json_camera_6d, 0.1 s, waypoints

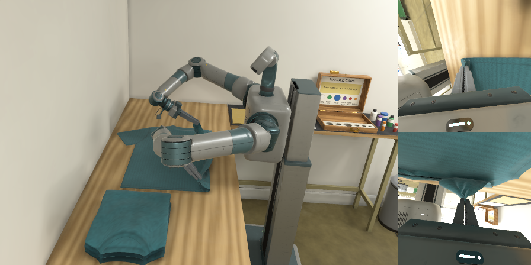R -14 -58 2093, 84 49 23, 1 -43 90, 4. L -4 200 1688, 60 72 35, -80 54 27, 2. Base. Camera 977, 6 -90 -44
{"right": {"position": [-0.014, -0.058, 2.093], "rotation": [-0.544, 0.755, 0.367, 0.008, -0.433, 0.902], "gripper": 0.004}, "left": {"position": [-0.004, 0.200, 1.688], "rotation": [-0.008, 0.441, -0.898, -0.799, 0.537, 0.271], "gripper": 0.002}, "base": [0.000, 0.000, 0.000]}

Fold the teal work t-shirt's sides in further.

{"right": {"position": [-0.038, -0.047, 2.100], "rotation": [-0.551, 0.751, 0.365, 0.002, -0.436, 0.900], "gripper": 0.003}, "left": {"position": [-0.015, 0.205, 1.690], "rotation": [-0.008, 0.441, -0.897, -0.800, 0.535, 0.270], "gripper": 0.000}, "base": [0.000, 0.000, 0.000]}
